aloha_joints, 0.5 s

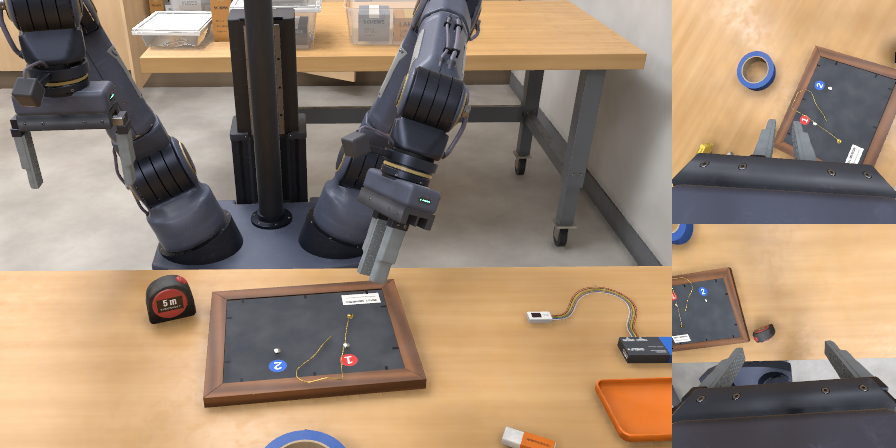R joints -13 12 7 71 -21 103 15, 422 -220 273, 0 0 -100, 0 -100 0, 110. L joints -3 16 8 86 -6 59 119, 529 153 179, 33 -34 -88, -91 -37 -20, 22. Torso joints 418. Camera 1224 63 651, -86 5 -50, 6 100 -1
[-0.060, 0.281, 0.137, 1.502, -0.098, 1.023, 2.070, 0.20, -0.219, 0.205, 0.117, 1.238, -0.364, 1.804, 0.268, 1.00, 0.418]

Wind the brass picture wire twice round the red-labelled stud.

[-0.078, 0.257, 0.140, 1.427, -0.097, 1.127, 2.082, 0.20, -0.219, 0.206, 0.117, 1.238, -0.364, 1.804, 0.268, 1.00, 0.418]
